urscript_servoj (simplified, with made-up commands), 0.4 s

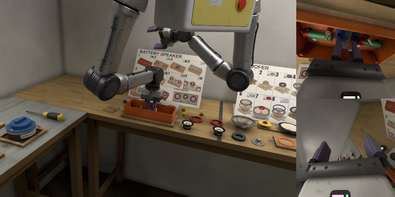R joints -8 11 -23 137 12 -47 -124, 410 -71 362, 83 52 -21, 12 -54 -83, 94. L joints 11 18 -68 103 16 -90 19, 245 21 49, 0 0 -100, 76 65 0, 23. Torso joints 551. Base. Camera -627 608 519, 78 -51 -37, -52 -85 7
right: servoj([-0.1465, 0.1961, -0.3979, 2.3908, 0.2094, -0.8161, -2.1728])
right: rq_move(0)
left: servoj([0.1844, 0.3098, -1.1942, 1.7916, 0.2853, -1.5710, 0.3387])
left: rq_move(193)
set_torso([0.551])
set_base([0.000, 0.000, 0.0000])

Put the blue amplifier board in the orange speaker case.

left: servoj([0.1782, 0.3061, -1.1944, 1.7599, 0.2782, -1.5416, 0.3395])
left: rq_move(216)
set_base([0.000, 0.000, 0.0004])
